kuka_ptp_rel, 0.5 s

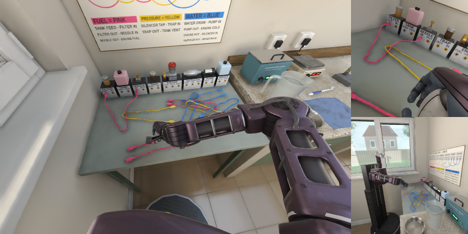R joints 83 10 -108 119 -147 58 -72, 357 171 56, -18 33 -93, 88 47 0, 4, tips 15 28 91, 15 51 92, 5 37 62, -9 34 55, -17 33 50. Torso joints 639. Base. Head 14 52. Camera 124 18 533, 60 15 -79, 25 -97 0

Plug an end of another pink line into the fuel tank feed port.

PTP_REL {A1 -4.42, A2 -11.06, A3 1.03, A4 -10.22, A5 1.69, A6 -4.19, A7 -6.02}
GRIP(4.3)
SET_torso({t1 1.0})
